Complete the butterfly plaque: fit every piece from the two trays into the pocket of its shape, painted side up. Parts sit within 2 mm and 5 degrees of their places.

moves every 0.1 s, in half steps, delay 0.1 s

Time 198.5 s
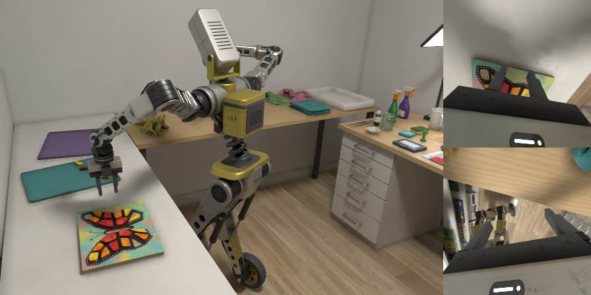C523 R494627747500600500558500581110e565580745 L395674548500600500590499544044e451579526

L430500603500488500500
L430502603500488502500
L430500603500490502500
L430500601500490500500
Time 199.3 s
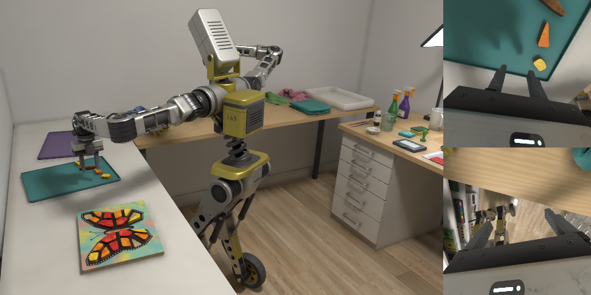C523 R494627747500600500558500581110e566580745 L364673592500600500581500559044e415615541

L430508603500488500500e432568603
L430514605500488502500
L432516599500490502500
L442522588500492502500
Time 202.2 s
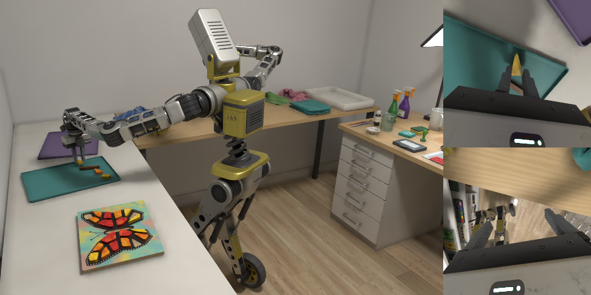C523 R494628747500600500558500581110e565580745 L342680624500600500573500568022e398629578

L534472449
L546476429500504500500
L558484412500506500500e538470392
L565492405500506498500
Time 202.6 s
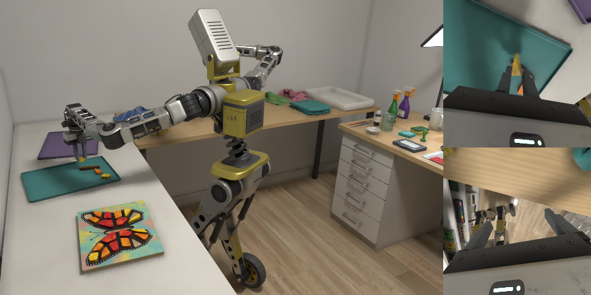C523 R494628747500600500558500581110e565580745 L350674612499600500575501567022e404625559

L568498401500506498500
L568500401500506498500
L570500401500506498500
L568500401500506498500
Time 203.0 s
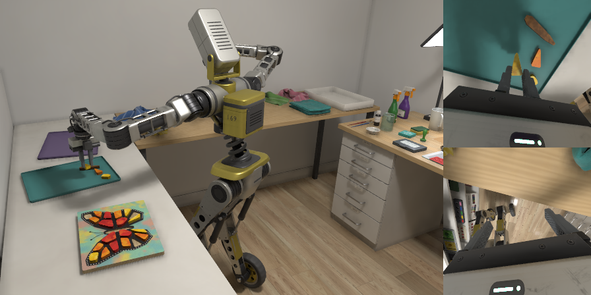C523 R494627747500600500558500581110e565580745 L364674591499600500578501563022e418611538

L568500401500506498500
L568500401
L568500401500504500500e580416473
L565500403500506500500e579432481
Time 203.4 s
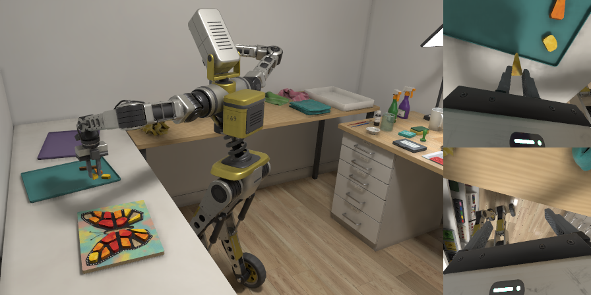C523 R494628747500600500558500581110e565580745 L379674569500600500580500560022e435589529

L565500403500506498500
L566500401500506498500
L566500401500506500500
L568500401500506500500
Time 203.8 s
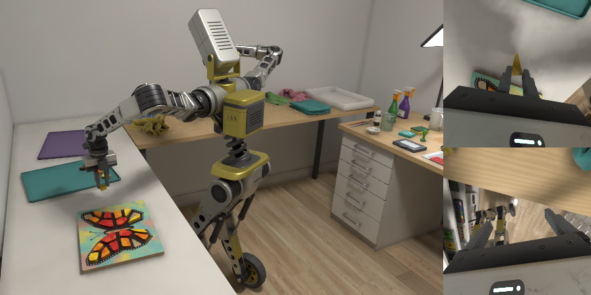C523 R494628747500600500558500581110e565580745 L394674548500600500583500556022e452577527

L567500403500506500500
L565500403498506500500
L566500401498506500500
L566500401500506500500
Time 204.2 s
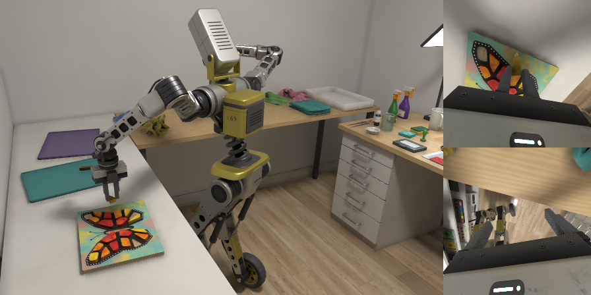C523 R494628747500600500558500581110e565580745 L409674527500600500585500552022e468574527

L566500401500506500500
L565502403498506498500
L565508403498506498500
L565514405500506500500
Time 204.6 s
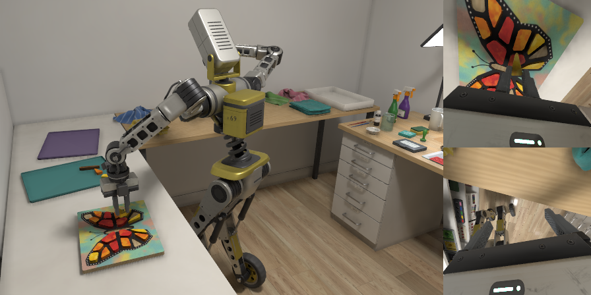C523 R494628747500600500558500581110e565580745 L424674505500600500587500549022e480578526

L560518412500506500500e517520496
L551520425498506500500e492504497
L534514446e490502497
L522510466498502500500e498508496
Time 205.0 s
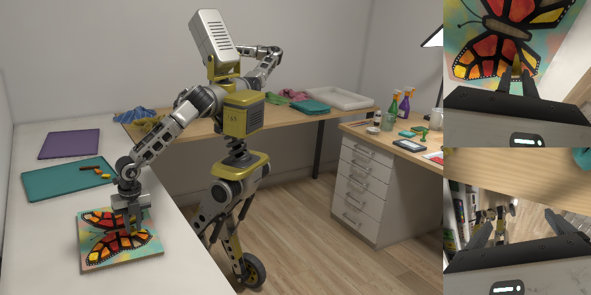C523 R494627747500600500558500581110e565580745 L436678488500600500589500545022e481582525

L510506485
hold
hold
L500504500
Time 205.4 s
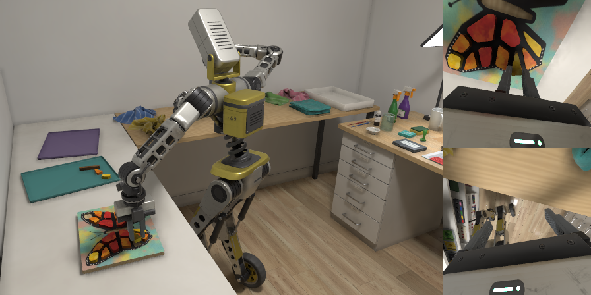C523 R494628747500600500558500581110e565580745 L438679485500600500589500545022e481582525

L500508500
L500510500
L500510500
L500510500
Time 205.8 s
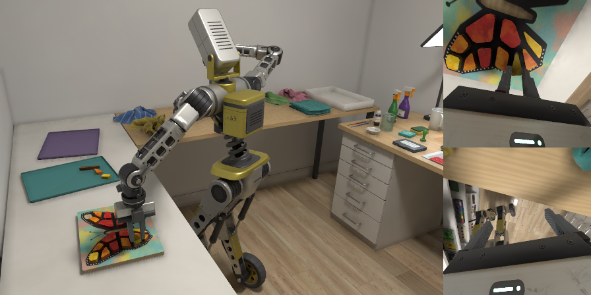C523 R494628747500600500558500581110e565580745 L438681485500600500589500545022e481584524

L500508500
L500506500
L500504500
hold
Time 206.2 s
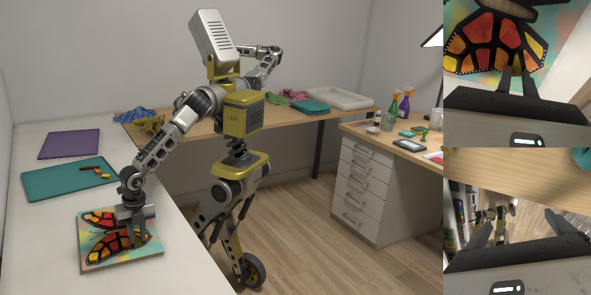C523 R494628747500600500558500581110e565580745 L438682485500600500589500545022e481584524

hold
L500500500500500500514
L500500500500500500503
L500498500
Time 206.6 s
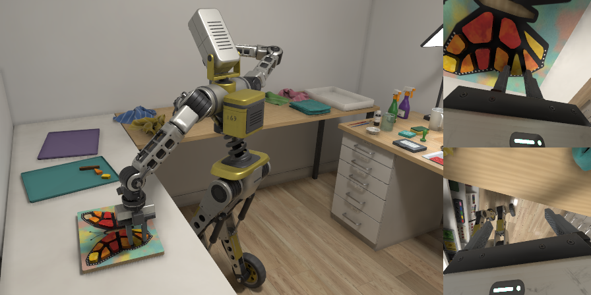C523 R494628747500600500558500581110e565580745 L438682485500600500589500545026e481584524

L500486500
L498474502
L492470513500498500500
L482472530500496500519
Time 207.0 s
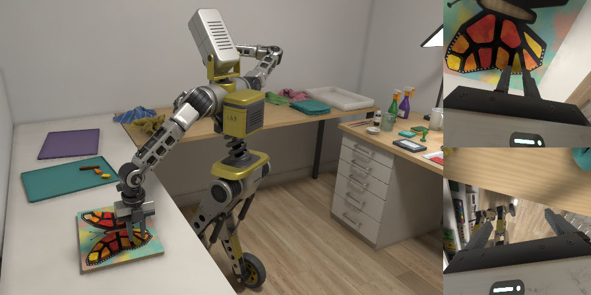C523 R494627747500600500558500581110e565580745 L437678486500600500589500545025e482582525

L469476557500492500500
L455482579500488500500
L447488597502486500500e460454518
L440494606502486500500
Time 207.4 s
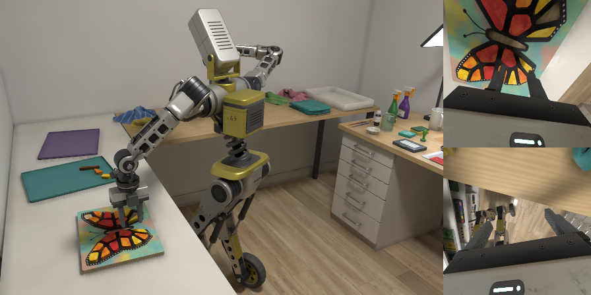C523 R494628747500600500558500581110e565580745 L428674502500600500585500552044e476572528

L437498610502484500500
L439498610500484500500
L439500612500484500500
L437500612502484500500
